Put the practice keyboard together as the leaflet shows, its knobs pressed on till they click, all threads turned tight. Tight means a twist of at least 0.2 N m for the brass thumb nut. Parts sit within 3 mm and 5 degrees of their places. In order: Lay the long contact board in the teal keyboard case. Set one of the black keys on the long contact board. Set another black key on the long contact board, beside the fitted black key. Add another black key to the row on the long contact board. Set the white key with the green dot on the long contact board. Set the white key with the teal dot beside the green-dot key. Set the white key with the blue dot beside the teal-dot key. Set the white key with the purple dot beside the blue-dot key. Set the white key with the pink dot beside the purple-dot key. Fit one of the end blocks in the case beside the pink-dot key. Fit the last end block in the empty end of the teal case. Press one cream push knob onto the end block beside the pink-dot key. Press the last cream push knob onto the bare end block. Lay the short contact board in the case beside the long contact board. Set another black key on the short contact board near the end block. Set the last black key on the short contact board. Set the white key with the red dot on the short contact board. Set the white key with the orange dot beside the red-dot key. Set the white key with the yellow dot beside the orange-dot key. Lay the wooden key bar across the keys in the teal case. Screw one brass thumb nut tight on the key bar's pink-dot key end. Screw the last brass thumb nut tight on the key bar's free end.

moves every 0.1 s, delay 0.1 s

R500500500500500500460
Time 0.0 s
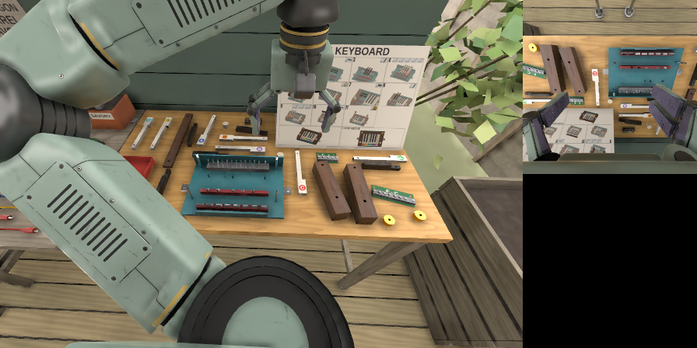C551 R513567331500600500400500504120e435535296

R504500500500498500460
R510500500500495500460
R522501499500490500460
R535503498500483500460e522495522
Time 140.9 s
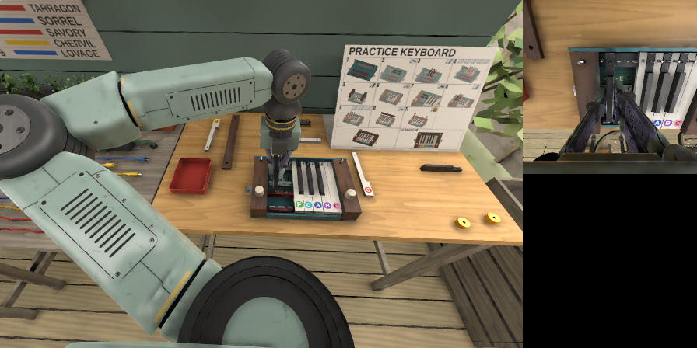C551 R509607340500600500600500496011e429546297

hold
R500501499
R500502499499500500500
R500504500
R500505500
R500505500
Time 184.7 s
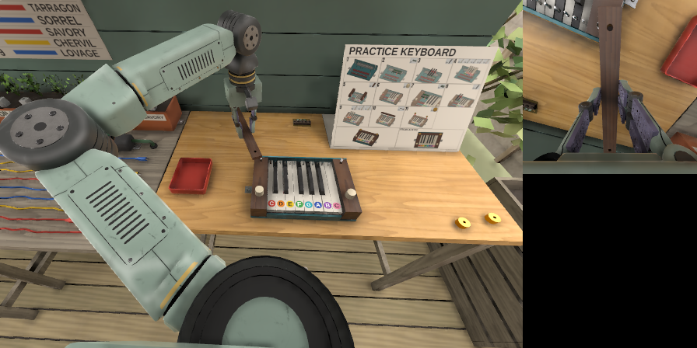C551 R487601374499600501406499467027e433551304

R562501469499454499500e519490516
R560500470499455499500e521499521
R558501472500456499500e523502523
R550500475500462499500e523501521
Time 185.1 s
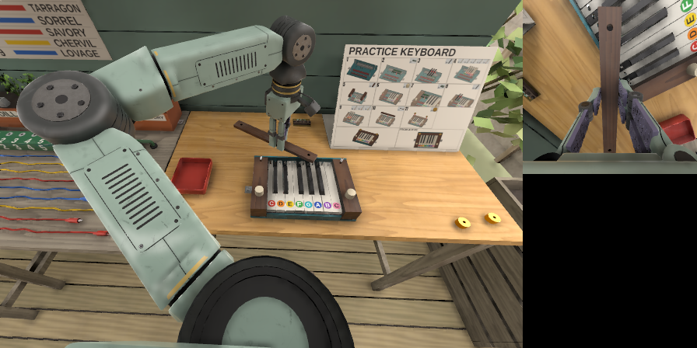C551 R516601360499600500452500412027e441545310

R540501480500470499500e519506519
R524503488500482499500e512508513
R512505495500491499500
R504504498
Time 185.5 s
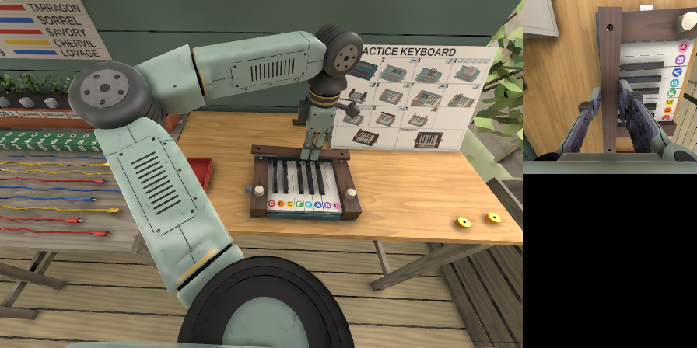C551 R532601351499600500493500400027e449547318

R500502500500499500500
R499500500
hold
hold
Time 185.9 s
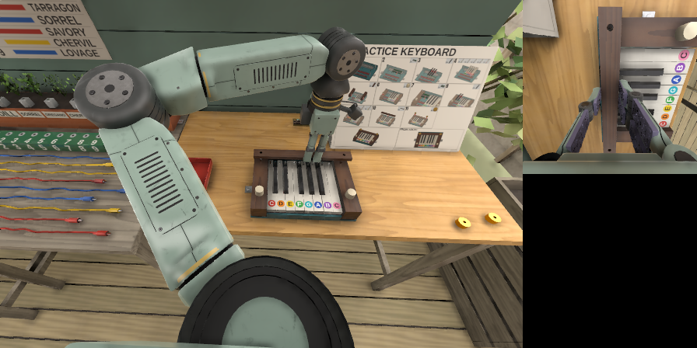C551 R533602351500600500496500400027e449547318

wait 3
R501501500
R501503500
R500504500
R500505500
R500505500
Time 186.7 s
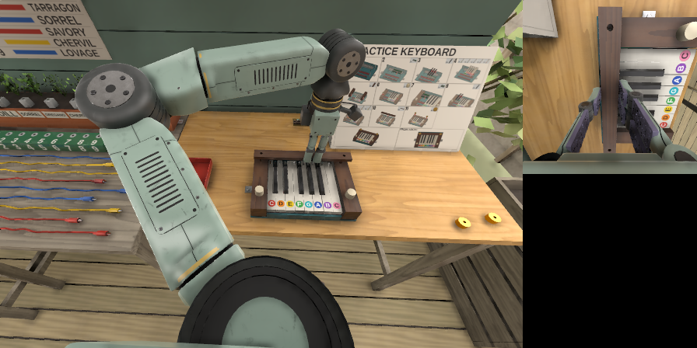C551 R534603351500600500496500400027e450548318

R500505500
R500505500
R500505500
R500505500
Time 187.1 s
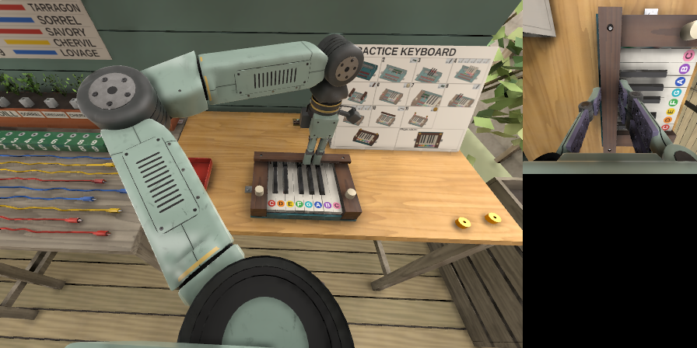C551 R534605351500600500496500400027e449549319

R500505500
R500505500
R500504500
hold
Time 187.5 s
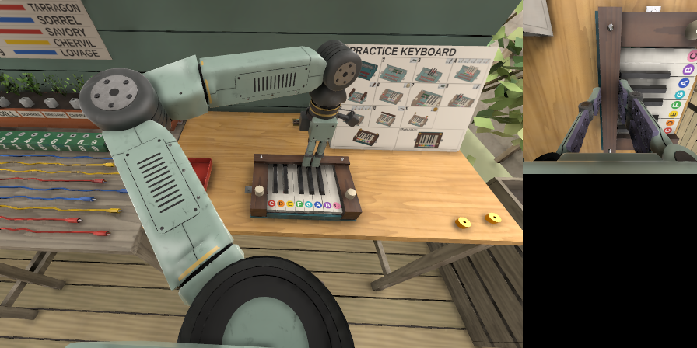C551 R534608351500600500496500400027e449550319

hold
R500501500499500501510
R500501500499500501508
R500500500500500500500
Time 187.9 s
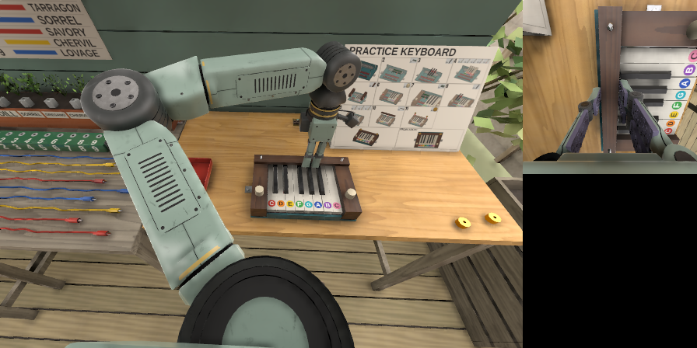C551 R534608351499600499496499400030e449550319

hold
hold
hold
R500493500
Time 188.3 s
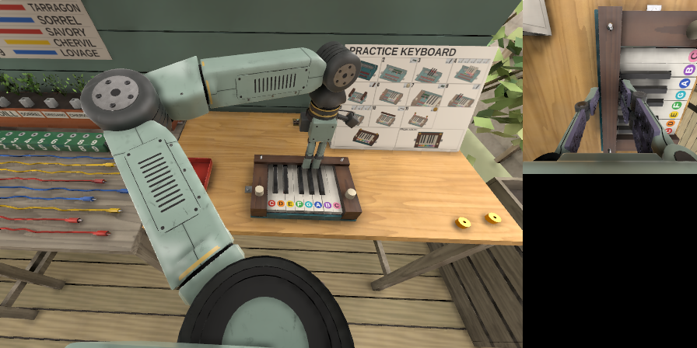C551 R534608351500600500496500400035e449550319

R502486499500499500505
R509483496500495500500
R519485491500489500500
R533491485500480500500e524499515
